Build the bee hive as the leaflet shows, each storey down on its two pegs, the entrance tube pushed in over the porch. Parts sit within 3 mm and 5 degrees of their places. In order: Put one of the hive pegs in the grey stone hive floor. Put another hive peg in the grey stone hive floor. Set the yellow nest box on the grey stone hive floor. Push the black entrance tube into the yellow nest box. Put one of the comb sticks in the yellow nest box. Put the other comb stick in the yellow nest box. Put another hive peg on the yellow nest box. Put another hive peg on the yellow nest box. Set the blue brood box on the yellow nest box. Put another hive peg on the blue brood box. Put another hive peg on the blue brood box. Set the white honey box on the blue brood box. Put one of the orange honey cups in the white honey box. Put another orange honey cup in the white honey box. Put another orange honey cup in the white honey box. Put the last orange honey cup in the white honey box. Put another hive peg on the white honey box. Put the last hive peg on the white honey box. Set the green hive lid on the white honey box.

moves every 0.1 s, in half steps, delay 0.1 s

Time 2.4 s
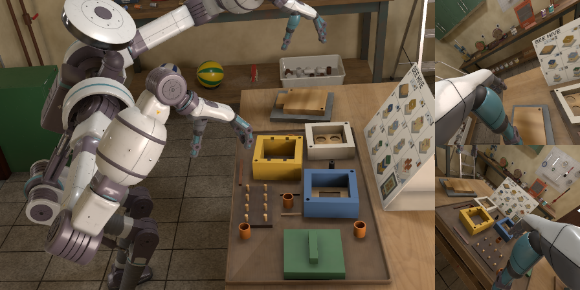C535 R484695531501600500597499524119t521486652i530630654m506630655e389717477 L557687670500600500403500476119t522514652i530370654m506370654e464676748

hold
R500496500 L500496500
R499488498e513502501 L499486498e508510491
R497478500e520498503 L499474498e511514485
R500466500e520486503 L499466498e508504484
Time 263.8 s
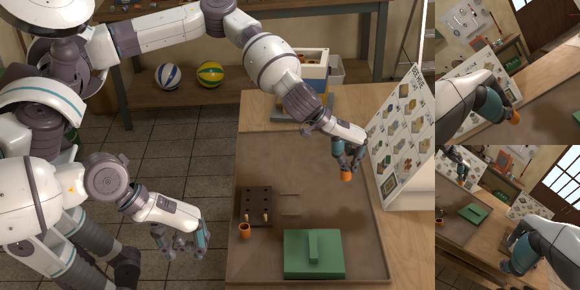C535 R466692433500600500600500492021t521529653i523586655m509555593e333627393 L573724543511599498401511506000t521454653i526437654m509445579e485641646

L488456598501486502500e466468575
L489456600501486502500e465470570
L488460598501484502500e464474566
L488458598501482502500e462474563
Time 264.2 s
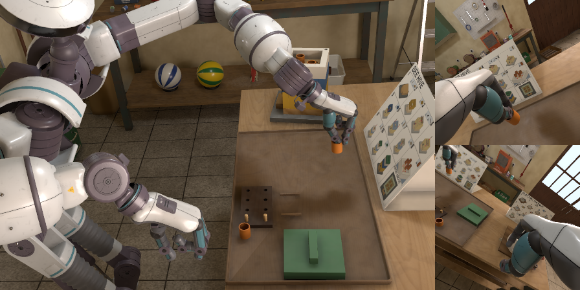C535 R466692433500600500600500492021t521529653i523586655m509555593e333627393 L571715565511599499401511496000t521454653i526437654m509445579e477635662

L488456598501482502500e459476562
L489458600501482502500e458480561
L489462600501482502500e457478556
L489460600501482502500e454478556
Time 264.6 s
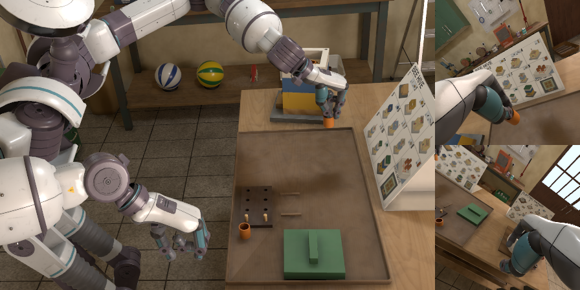C535 R466692433500600500600500492021t521529653i523586655m509555593e333627393 L568705586511599500402511482000t521454653i526437654m509445579e467630676

L489462600501482502500e455484553
L488462598500482500500t503488496i500504498m500499500e455490550
L488462598500482500500e454486546
L489466600501484502500e453486544
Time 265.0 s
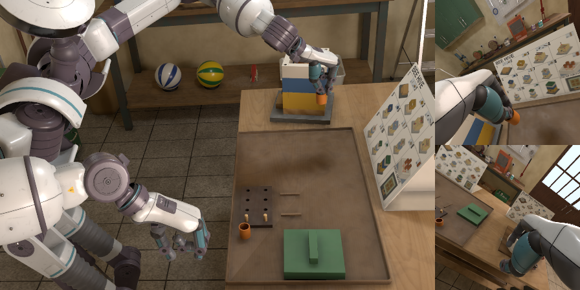C535 R466691433500600500600500492021t521529653i523586655m509555593e333627393 L565697608511599501405511469000t521454653i526437654m509445579e457627687

L488468603501484502500e452492545
L488472603501486502500e450500547
L488472603501488502500e450504547
L487470604502488499500e448500541
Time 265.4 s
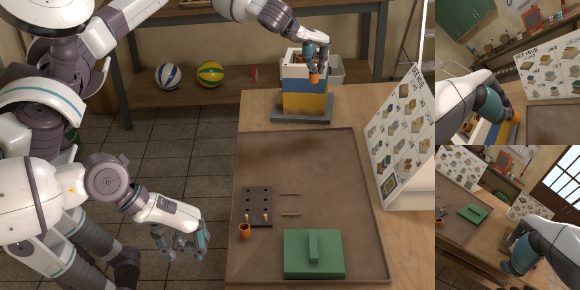C535 R466692433500600500600500492021t521529653i523586655m509555593e333627393 L563690631510599503409510459000t521454653i525437654m509444579e445626698

L487478604502488499500e448504541
L487482604500490500500e450506537
L488488605500492500500e450512537
L485502605501492502500e450516534
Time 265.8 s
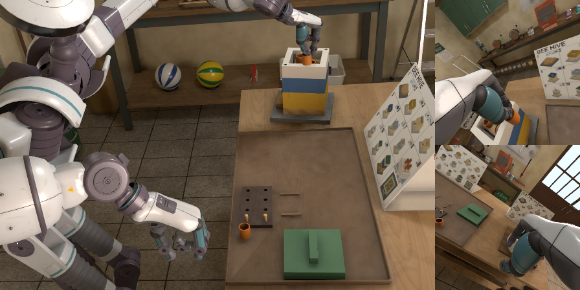C535 R466691433500600500600500492021t521529653i523586655m509555593e333627393 L560685654510599503413511452000t521454653i525437654m509444579e434628706

L487518597501492502500e457516529
L490532584500494500500
L495542554502496499500
L497558522
